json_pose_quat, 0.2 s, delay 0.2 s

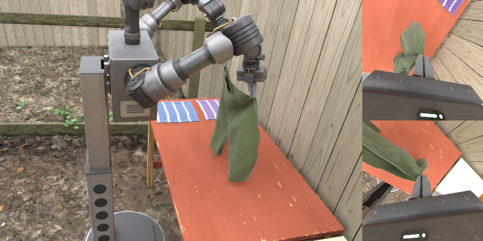R 537 -169 512, 26 0 -97, 75 -63 20, 3. L 534 176 512, 26 1 -97, 93 27 25, 2. Base. Camera -55 -1252 1085, 22 82 -52, 97 -22 7
{"right": {"position": [0.537, -0.169, 0.512], "rotation": [0.055, 0.896, 0.426, 0.117], "gripper": 0.003}, "left": {"position": [0.534, 0.176, 0.512], "rotation": [0.101, 0.600, 0.790, 0.081], "gripper": 0.002}, "base": [0.000, 0.000, 0.000]}

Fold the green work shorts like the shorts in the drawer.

{"right": {"position": [0.536, -0.169, 0.513], "rotation": [0.055, 0.895, 0.426, 0.118]}, "left": {"position": [0.533, 0.177, 0.512], "rotation": [0.102, 0.599, 0.790, 0.082], "gripper": 0.000}}
